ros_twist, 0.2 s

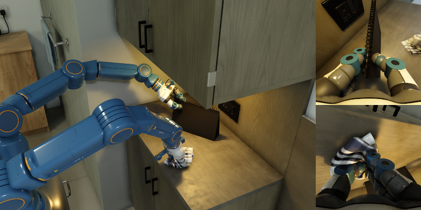R 626 -20 26, 32 33 -89, -16 94 29, 0, tips 0 -11 114, 18 2 117, -17 4 118. L 754 189 125, 58 -56 -59, -75 -66 -11, 8, tips 0 18 116, 15 -10 121, -15 -14 119. Camera 147 -874 862, 36 77 -52, 90 -43 -1

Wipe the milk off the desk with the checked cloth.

right_twist: {linear: {x: -0.009, y: 0.137, z: 0.000}, angular: {x: 0.00, y: 0.00, z: 0.00}}
right_gripper: {position: 0.000}
right_thumb: {thumb_x: 0.000, thumb_y: 0.000, thumb_z: 0.000}
right_index: {index_x: 0.000, index_y: 0.000, index_z: 0.000}
right_middle: {middle_x: 0.000, middle_y: 0.000, middle_z: 0.000}
left_twist: {linear: {x: 0.000, y: 0.000, z: 0.000}, angular: {x: 0.00, y: 0.00, z: 0.00}}
left_gripper: {position: 0.000}
left_thumb: {thumb_x: 0.000, thumb_y: 0.000, thumb_z: 0.000}
left_index: {index_x: 0.000, index_y: 0.000, index_z: 0.000}
left_middle: {middle_x: 0.000, middle_y: 0.000, middle_z: 0.000}
